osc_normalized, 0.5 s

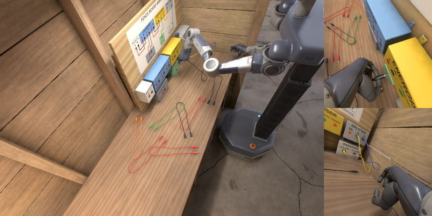R 328 -232 81, 53 -9 -85, 68 -55 48, 11, tips 17 29 106, 18 65 108, 6 43 74, -10 40 66, -21 39 60. L 674 41 185, 44 -44 -79, 0 -87 49, 1, tips 18 -35 106, 19 -57 108, 6 -45 63, -10 -43 56, -22 -42 51. Base. Camera 201 1015 1047, 37 -46 -81, -88 -44 -16

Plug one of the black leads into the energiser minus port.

[0.001, -0.002, -0.001, 0.000, 0.000, 0.000, 0.78, 0.000, 0.000, 0.000, 0.000, 0.000, 0.000, 0.000, 0.000, 0.000, 0.000, 0.000, 0.000, 0.000, 0.000, 0.000, 0.093, -0.010, 0.010, 0.001, 0.113, 0.023, 1.00, 0.000, 0.000, 0.000, 0.000, 0.000, 0.000, 0.000, 0.000, 0.000, 0.000, 0.000, 0.000, 0.000, 0.000, 0.000, 0.000, 0.000, 0.000]
